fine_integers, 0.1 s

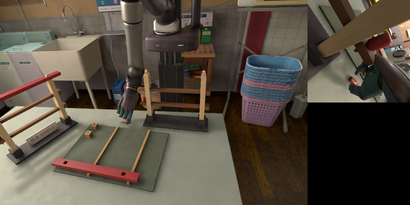R 451 -146 26, 6 -34 -94, 99 16 0, 11, tips 22 25 125, 21 67 125, 5 36 72, -10 40 67, -21 39 59. Base. Camera 1118 176 590, -81 -22 -55, -21 97 -8
45064,-14573,2638,18504,21721,-3274,1097,2155,2550,12469,2125,6707,12537,528,3585,7198,-974,4007,6660,-2077,3929,5943,0,0,0

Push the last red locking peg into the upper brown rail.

45113,-14754,1782,18509,21712,-3273,1108,2148,2528,12483,2128,6700,12539,530,3583,7205,-982,4012,6658,-2053,3933,5950,2,10,1
